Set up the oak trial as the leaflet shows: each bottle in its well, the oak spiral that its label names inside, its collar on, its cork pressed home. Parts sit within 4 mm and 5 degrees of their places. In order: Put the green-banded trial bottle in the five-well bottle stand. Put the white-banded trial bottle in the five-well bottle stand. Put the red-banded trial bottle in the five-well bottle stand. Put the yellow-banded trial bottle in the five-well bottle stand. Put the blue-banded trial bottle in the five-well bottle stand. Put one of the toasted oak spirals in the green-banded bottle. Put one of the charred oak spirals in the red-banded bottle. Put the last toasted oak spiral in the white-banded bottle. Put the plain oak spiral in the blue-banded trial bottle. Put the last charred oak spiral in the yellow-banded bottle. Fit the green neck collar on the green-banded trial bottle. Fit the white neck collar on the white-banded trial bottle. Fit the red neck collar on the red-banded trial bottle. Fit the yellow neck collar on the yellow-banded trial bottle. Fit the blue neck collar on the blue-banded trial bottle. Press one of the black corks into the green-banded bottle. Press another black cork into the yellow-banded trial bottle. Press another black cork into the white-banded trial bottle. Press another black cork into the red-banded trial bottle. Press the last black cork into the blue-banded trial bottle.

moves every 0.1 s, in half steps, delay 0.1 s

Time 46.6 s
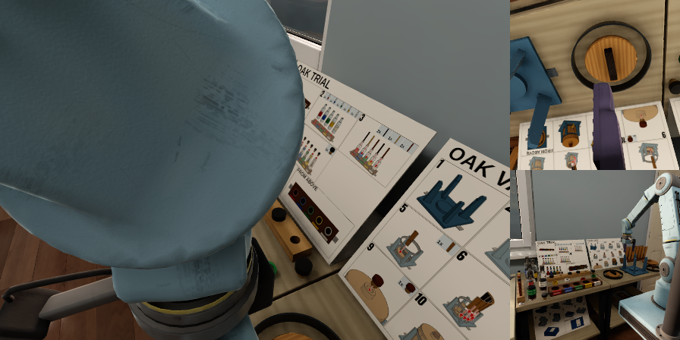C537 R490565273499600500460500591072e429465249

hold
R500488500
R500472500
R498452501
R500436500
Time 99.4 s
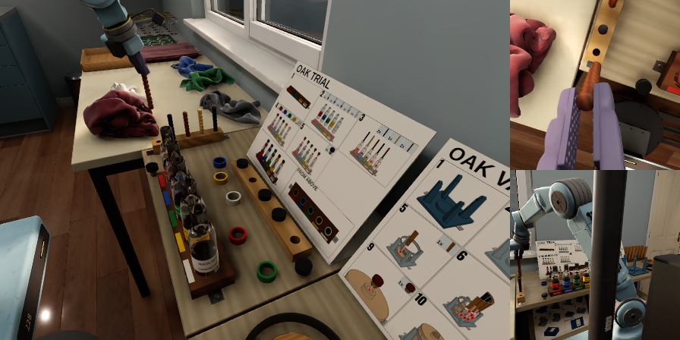C537 R430559430521594527581499441012e364495360

R542456417497518500500
R547478403499520498500
R549490399500520500500
R547498401500520500500
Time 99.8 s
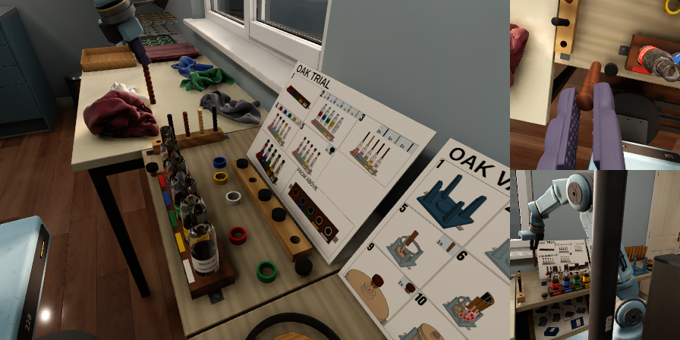C537 R439550412524594524572499431012e365489349

R547498403500520500500
R548496398498520501500
R549496397498520501500
R547498401499520498500
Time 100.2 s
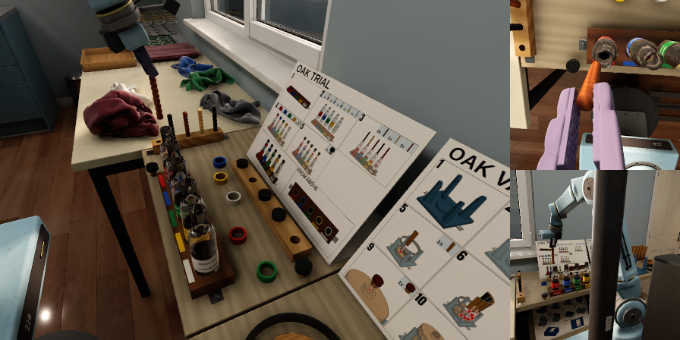C537 R449549390527594520562499421012e368486338

R549498399499522498500
R549498399500522500500
R545498404500520500500
R535508424500514500500
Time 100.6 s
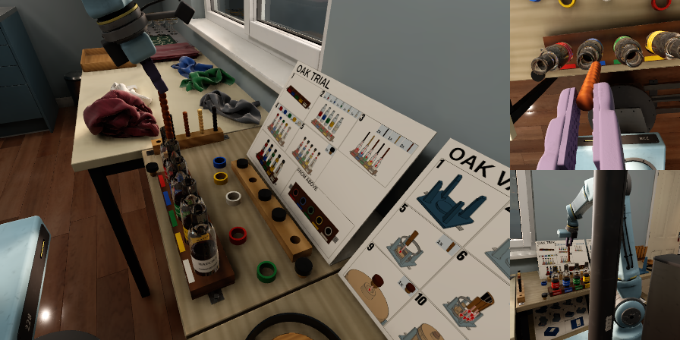C537 R460549368530594515548499412012e370484330

R525520448498510501500
R513516476
hold
R500500500
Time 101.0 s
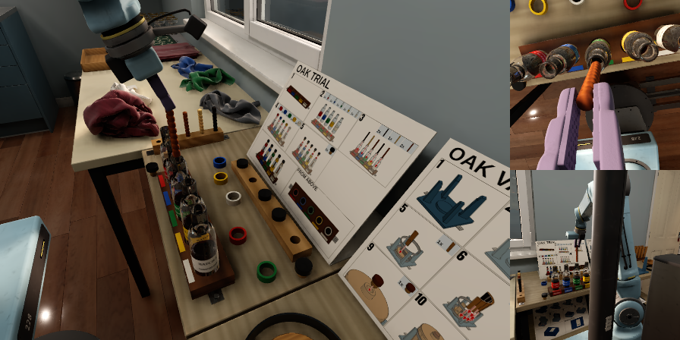C537 R464551359530594513543498410012e372484329

hold
hold
R500504500
R500510500502500499500
R500518500
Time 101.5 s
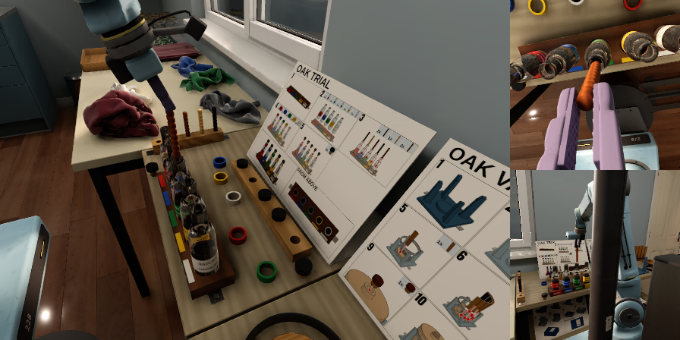C537 R464552359531594513543498410012e372484330

R500524500
R500538500
R500552500
R500570500
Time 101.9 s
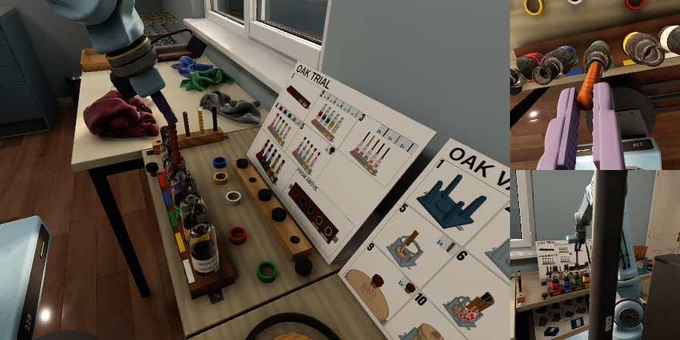C537 R464559359531594513543499410012e373485332

R500578500
R500574500
R499558498
R499532498
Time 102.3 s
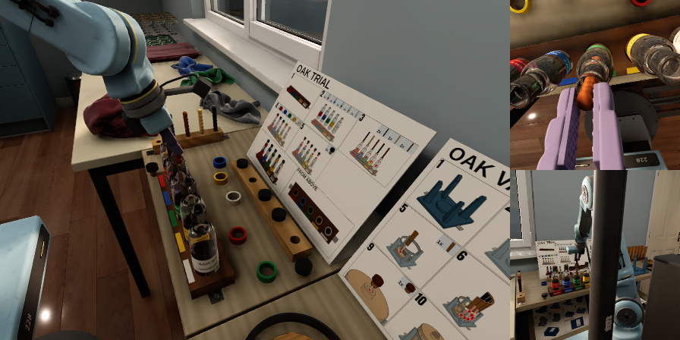C537 R464575359531594513543499410012e377487339

hold
hold
hold
R500500500
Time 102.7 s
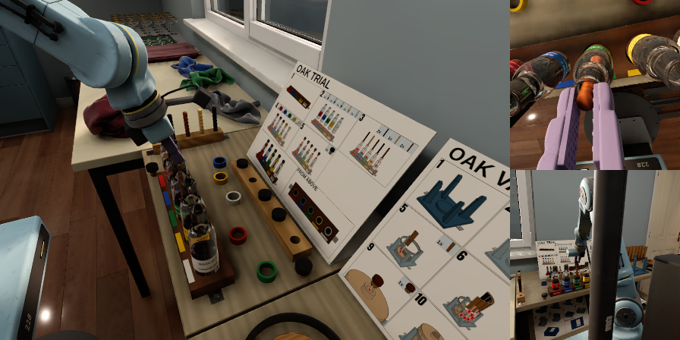C537 R464577358531594513543499410012e379488340

R500500500500500500511
hold
hold
hold
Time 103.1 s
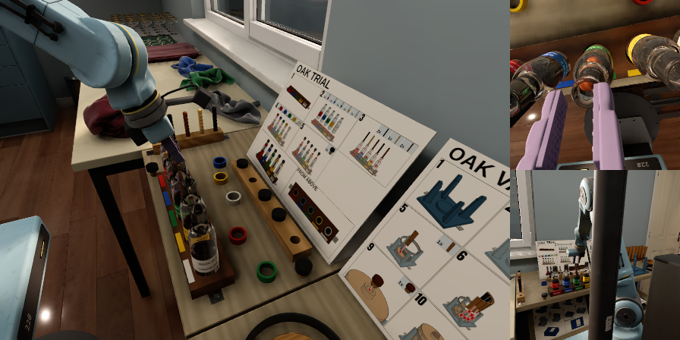C537 R464577359531594513543499410023e379488340

hold
hold
R496488515
R490480534500498500500
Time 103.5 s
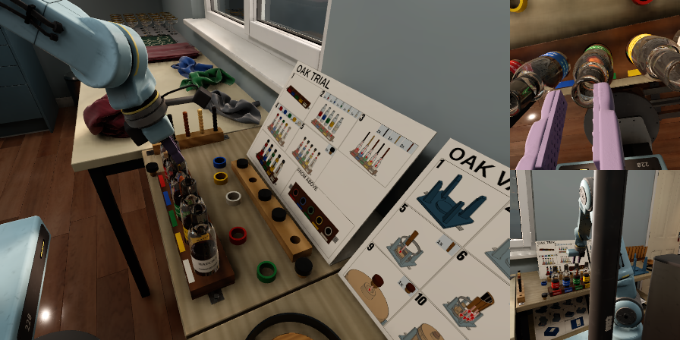C537 R464577359531594513543499410023e379488340

R479484564502494499500
R474496587500490497500
R470502600500490497500
R468502604502490496500
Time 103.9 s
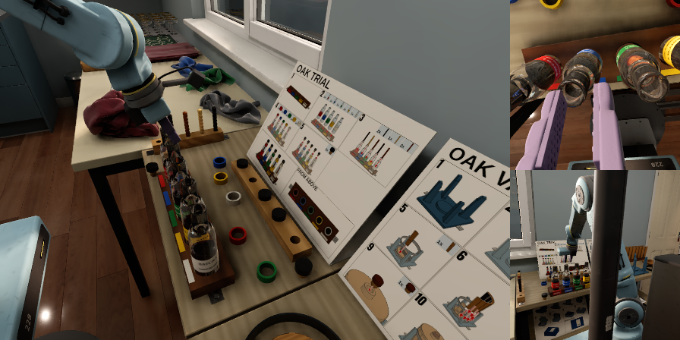C537 R459574377531594516548499412023e374489346

R466500605503490498500
R468500604502490499500
R468502604500490497500
R468504604502490496500e471528560
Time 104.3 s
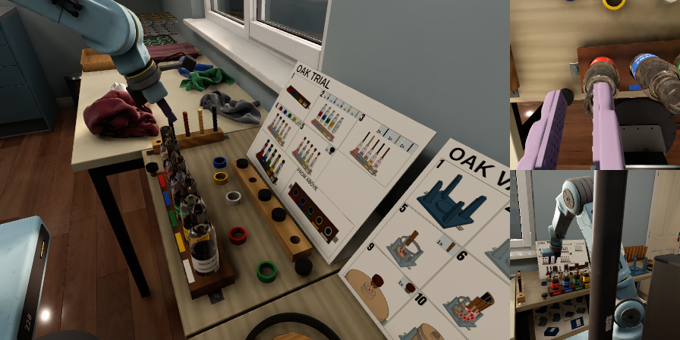C537 R453575397532593519553499416023e371491353

R468502604503490498500e471532560
R468502604503490498500e476532556
R470502600502490496500e473536558
R470508600502490496500e476540559
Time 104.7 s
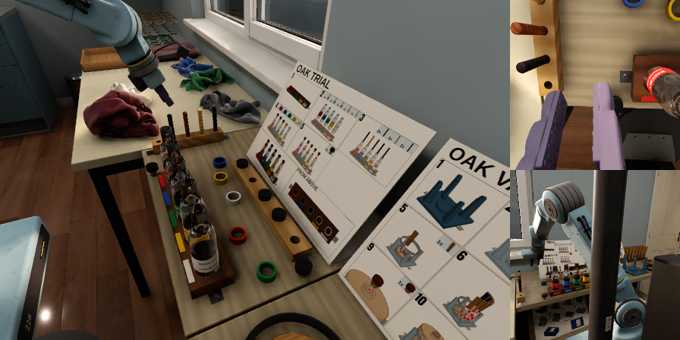C537 R445575419532592523559499420023e365498365

R472532588502492499500
R477556568502494499500
R489564540502496499500
R495558513
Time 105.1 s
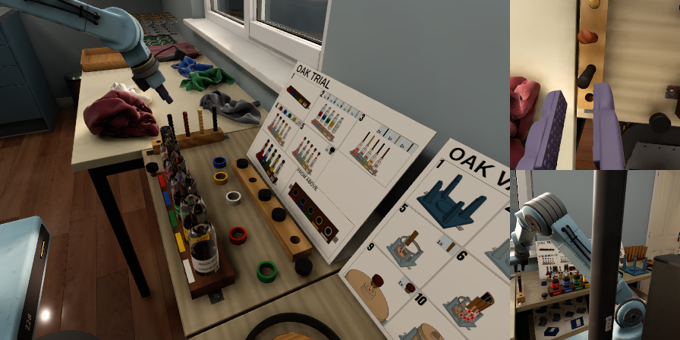C537 R440584437533591525564498423023e361507378

R502532499
R500512497
hold
hold
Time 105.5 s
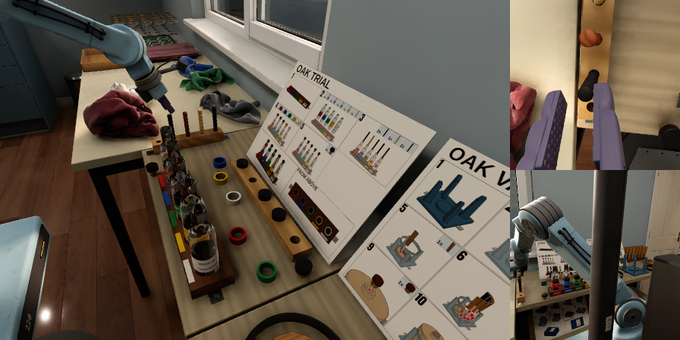C537 R440590437533591525564499423023e362510381

R497510502
R495520503
R495528503500498497500
R498526501500498497477
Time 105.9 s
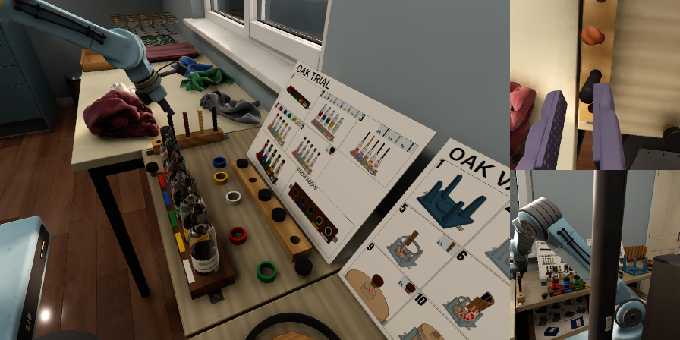C537 R439593437533591526564499423023e362510382

R498516501500500500500
hold
R498500501
hold
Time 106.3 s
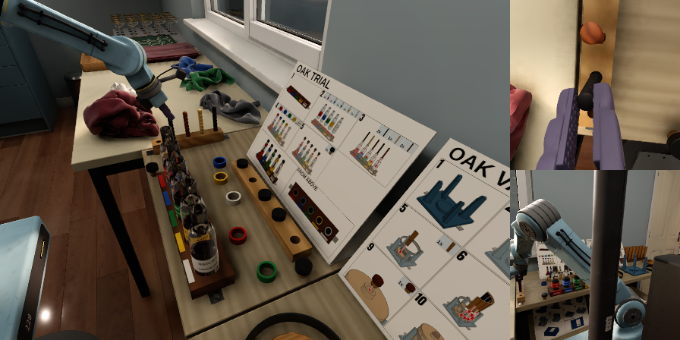C537 R439595438533591526564498424012e362511383

hold
hold
hold
R500472500
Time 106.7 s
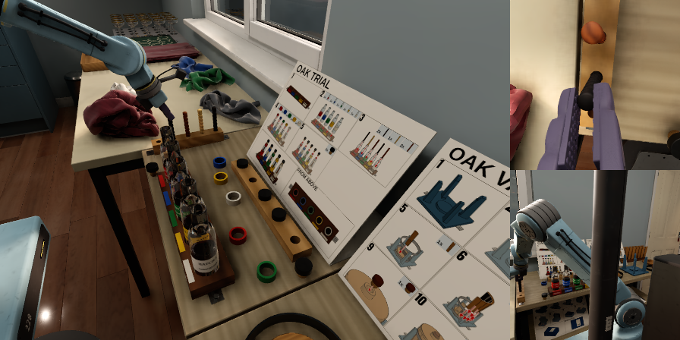C537 R439595438533591526564498424011e362511383

R500442497
R505424479500504500500
R512422458500508500500e483470466
R515424435498510501500e479470463
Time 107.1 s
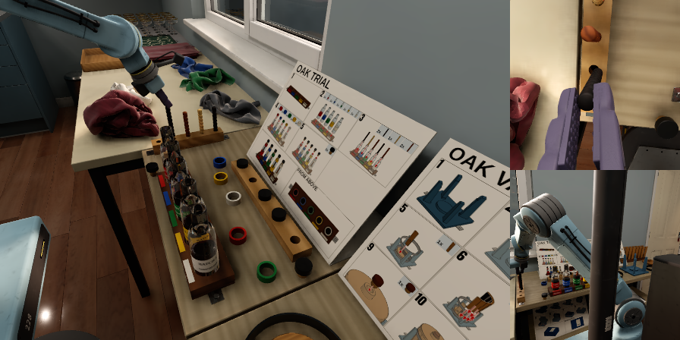C537 R440583435534591526563499422011e360508379

R519430420498512501500
R524436412500514500500
R522440413500516500500e489472456
R520440415498516501500e484480467
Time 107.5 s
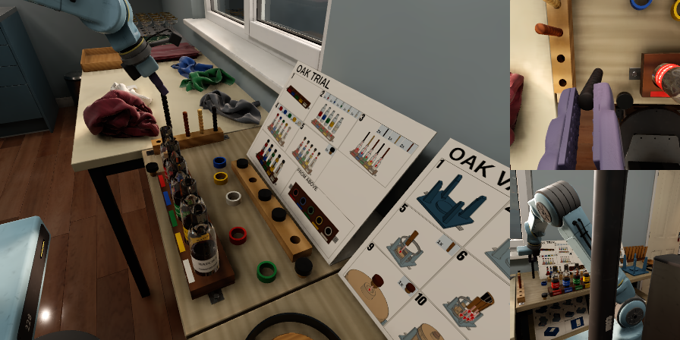C537 R444567417535591523556499417011e357500368

R520438415498514501500
R523434411498514501500
R523442418498514501500e495482465
R516466440497510500500e491496491
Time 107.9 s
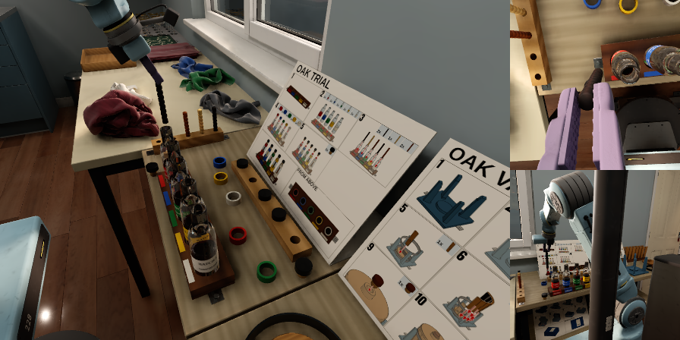C537 R448554399537591519546499411011e355494359

R509492461497508500500e493502500
R505502479e497502502
hold
hold
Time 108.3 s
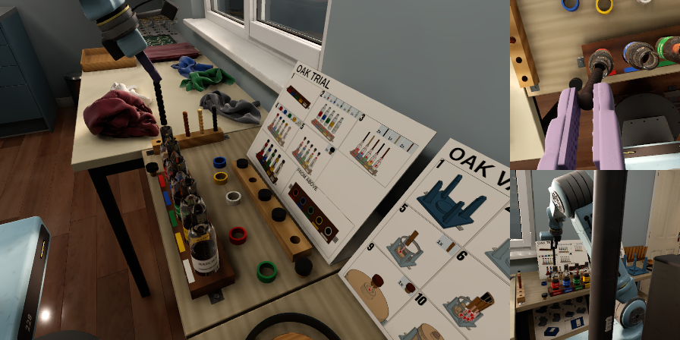C537 R450551391538591516542498409011e354493357

hold
R500504500502500499500
R502508499
R502516499503500500500
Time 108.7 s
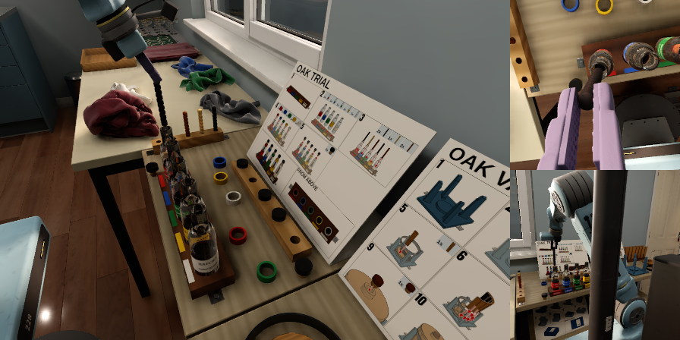C537 R450552391538591516542498409011e354493357

R500524500
R500540500
R500554500
R500570500
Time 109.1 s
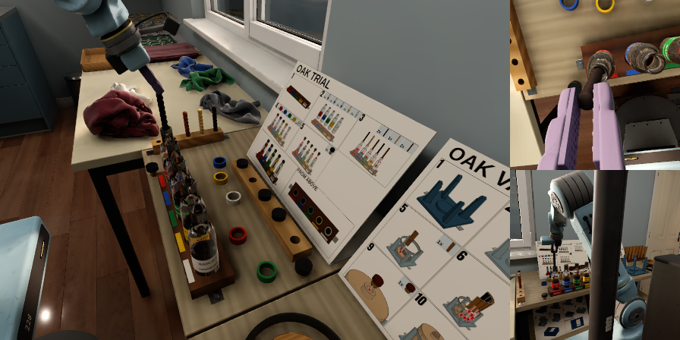C537 R450559391538591517542499409011e355494358

R500580500
R500574500
R499556498
R497532500
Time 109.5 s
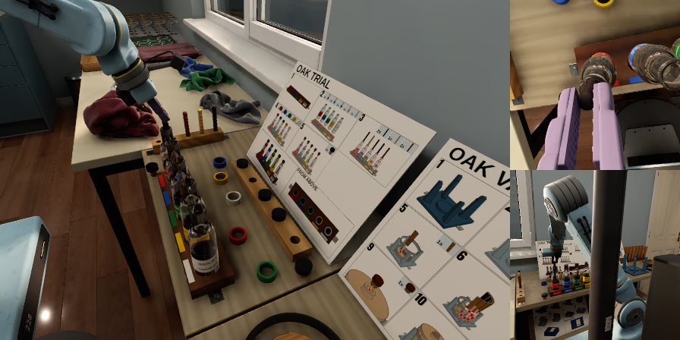C537 R450576391538591517542499409011e358497363

hold
R500500500
hold
hold
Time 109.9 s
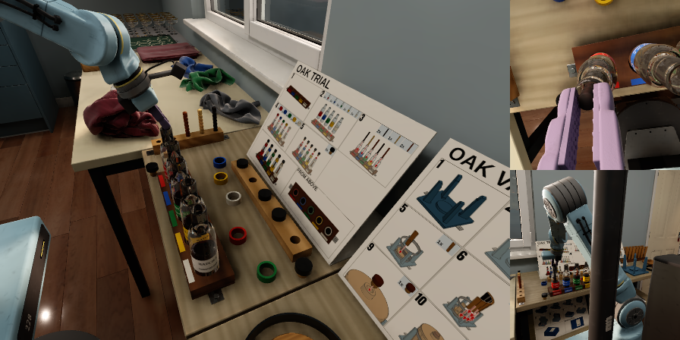C537 R450577391538591517542499409011e359497364

R500500500500500500511
hold
hold
hold
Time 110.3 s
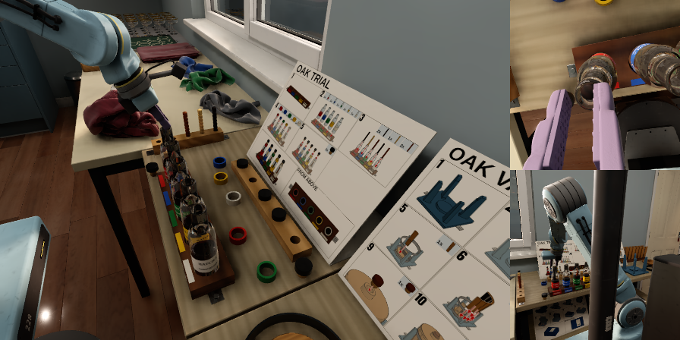C537 R450577391538591517542500409023e359497364

hold
hold
R499492513500496500500
R502486530500490500500
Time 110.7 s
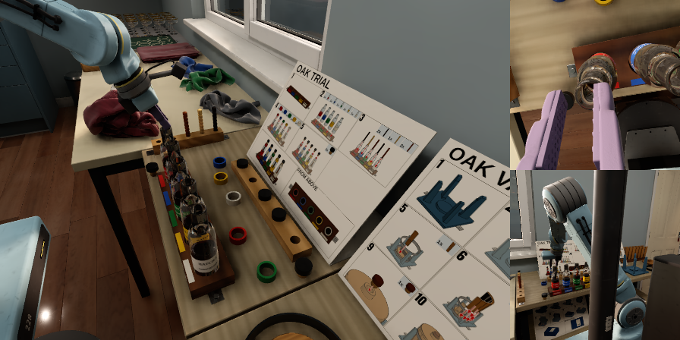C537 R450577391538591517542499409022e359497364

R502498562500480500500
R501516588500474500500
R500524600499472498500
R500524600499470498500
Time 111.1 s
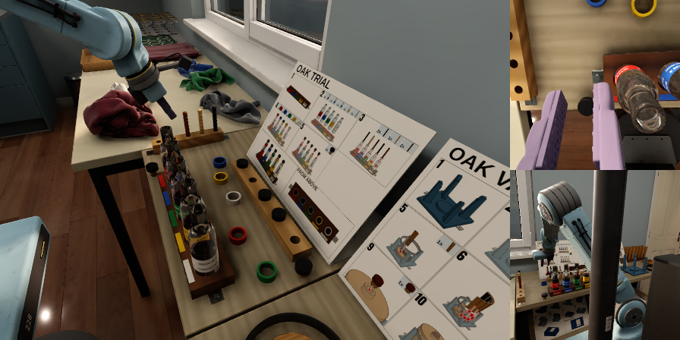C537 R451578406535591522556499417022e361499368

R499524603500470500500
R499524603500470500500
R500522600502470499500
R499524596503472500500
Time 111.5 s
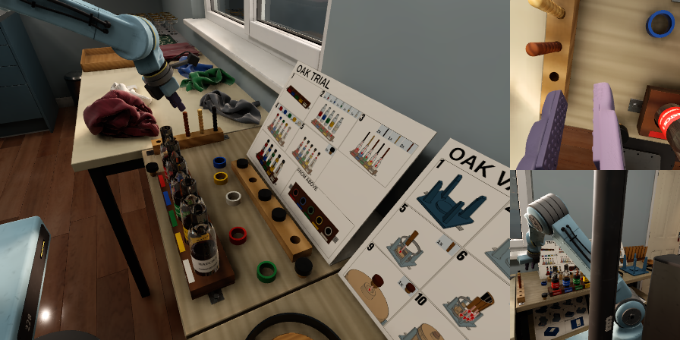C537 R451584431529591530575498434022e369509379

R499528572500478500500
R498530546500486500500
R499520523
R502506506502498499500
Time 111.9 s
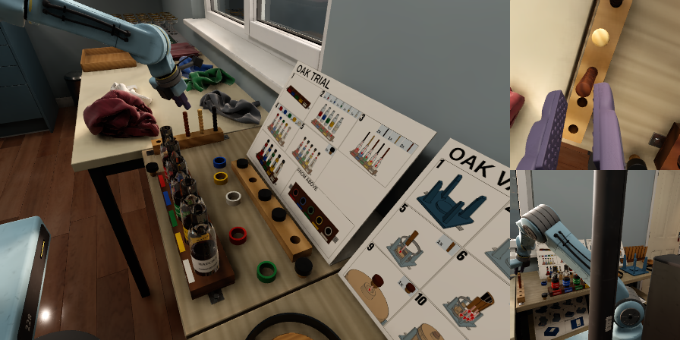C537 R450590442525591533582498442022e373514385

hold
hold
R497512500501500502500
R493522500
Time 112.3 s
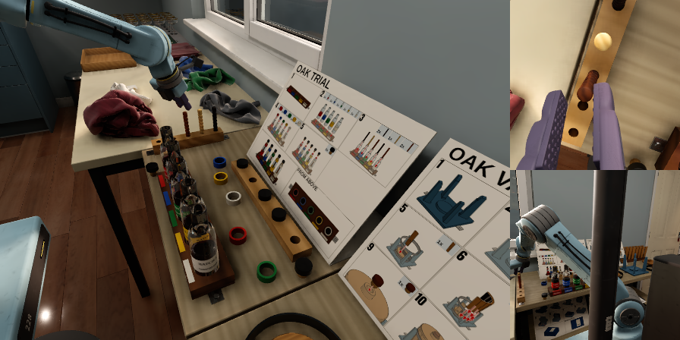C537 R450591442525591533582499443022e373514385

R493528500
R496526501500500500477
R498518501
R498508501
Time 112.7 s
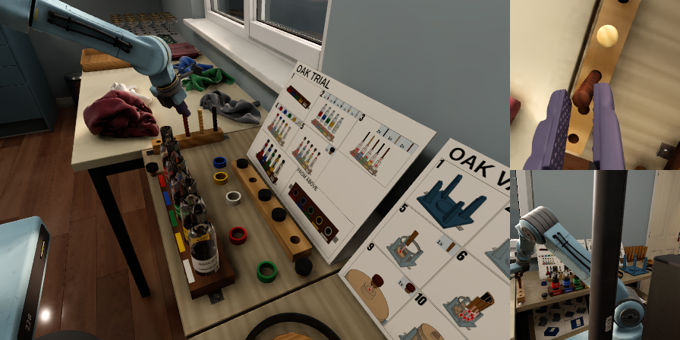C537 R449596442525591534582499443013e373516386

hold
hold
hold
R500476500
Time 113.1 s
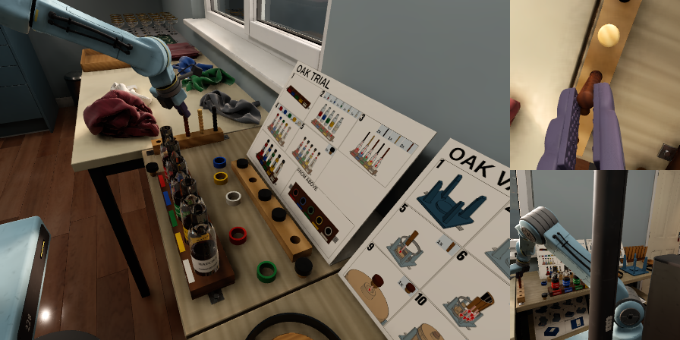C537 R449596442525591534582499443012e373516386

R500446500
R500416500
R501402502
R503394493
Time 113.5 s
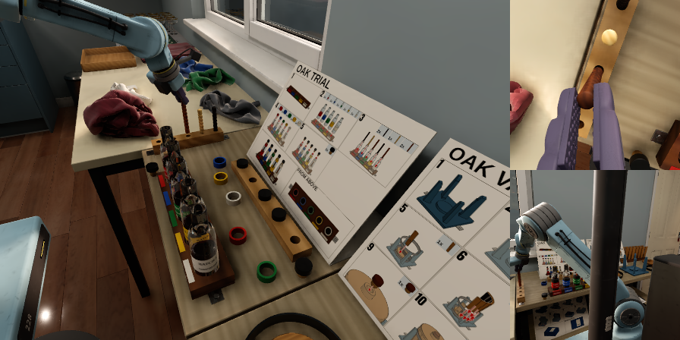C537 R449582443524591534582499443012e371513383

R506398484500502500500
R511412460500506500500
R517430437500508500500
R523450415500510500500
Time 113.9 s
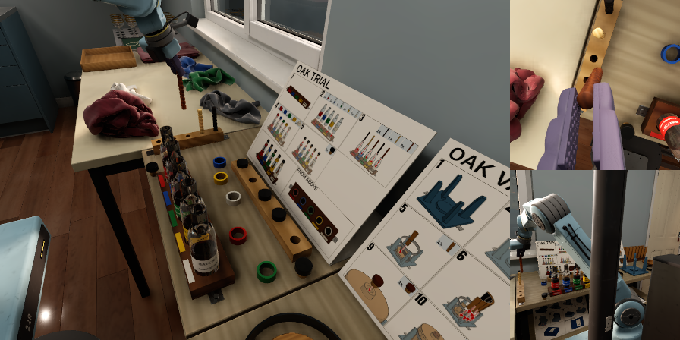C537 R451560434526591533580499440012e370504373

R525474404500512500500
R527486400500514500500
R527490396498514501500
R528492397498514501500
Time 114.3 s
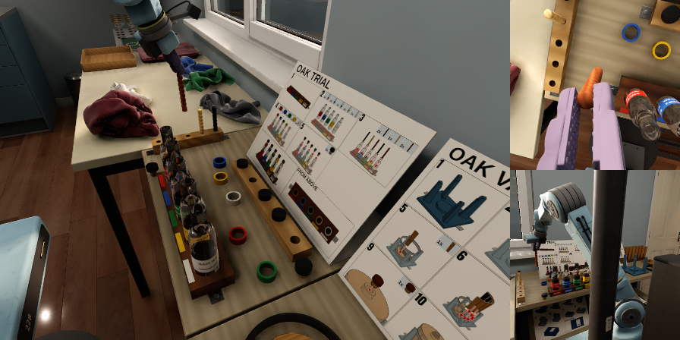C537 R456556416528591531574500433012e370497364

R528492397499514498500
R528492397499514498500
R527492396498514501500
R526490398498514501500
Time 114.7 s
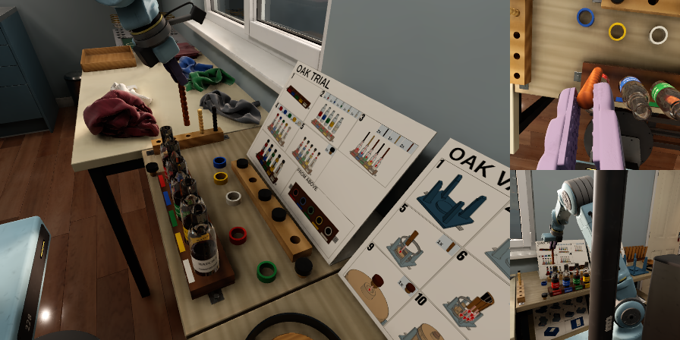C537 R463554390532591527566499425012e371491351

R526490398500514500500
R528492397500514500500
R528492394500514500500
R526492398500512500500
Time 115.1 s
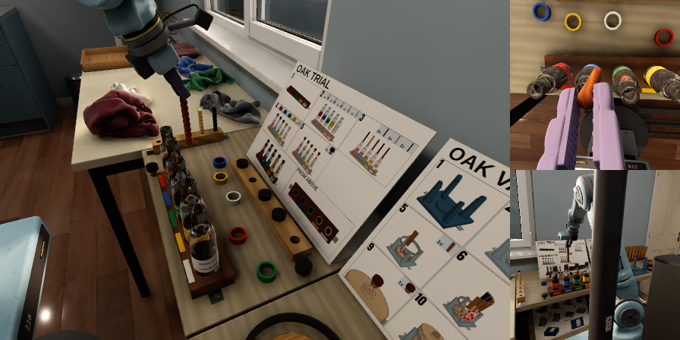C537 R468552370534591524559499419012e372488343

R526492398498512501500
R529490399498514501500
R529490396500514500500
R526492398500514500500
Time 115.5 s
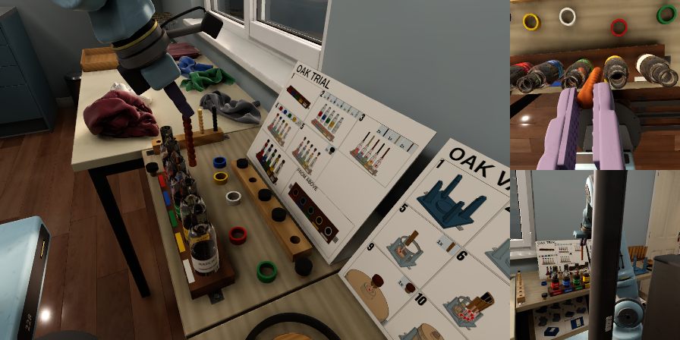C537 R475550345536591520550500413012e377486334

R525494404499514498500
R521506422499510498500
R513516449500506500500
R507514475
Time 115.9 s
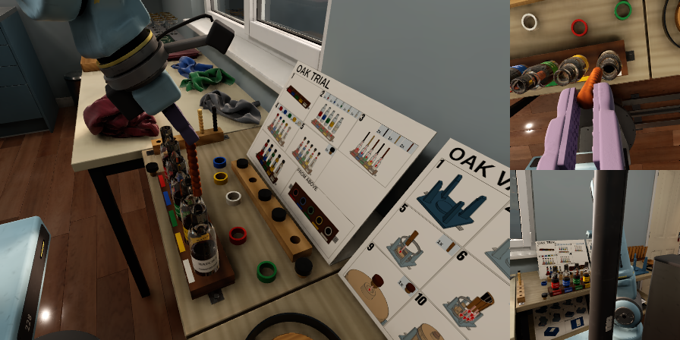C537 R479550329538591518544499410012e380486332

hold
hold
hold
R497504500
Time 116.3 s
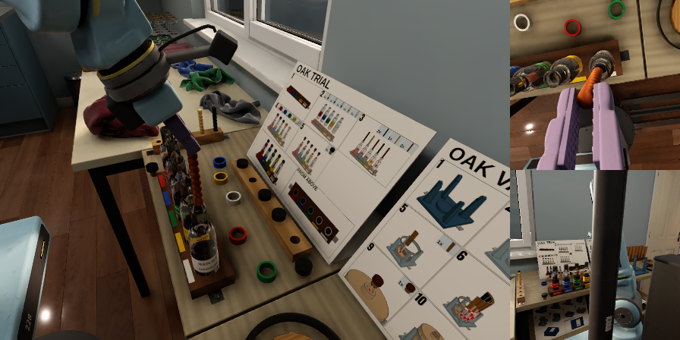C537 R479551327538591517543499410012e382486333

R496508498
R498514497
R499524498498500501500
R500540500
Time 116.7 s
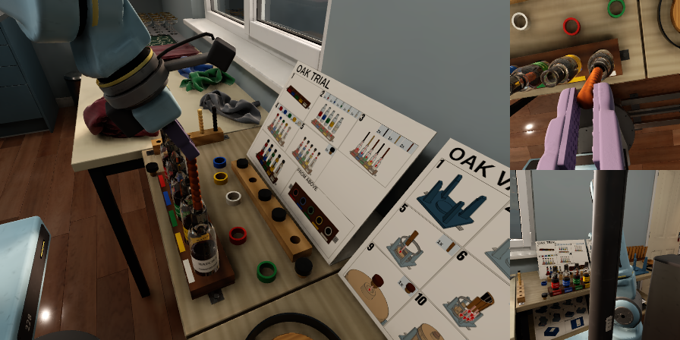C537 R479555327537591517543499410012e382487333

R498554501
R499570498
R500580500
R500572500
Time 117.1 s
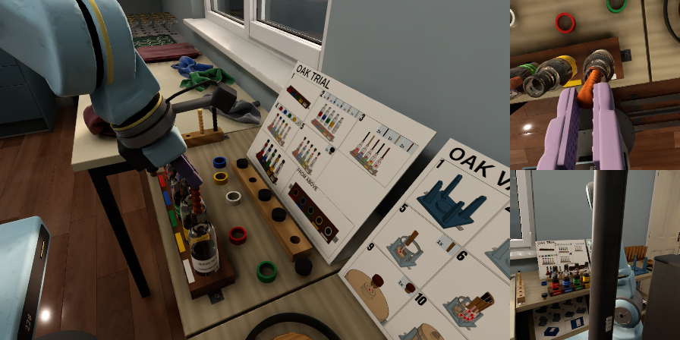C537 R479567327537591516543499410012e386488336

R500558500
R500532500
R500510500
R497500500
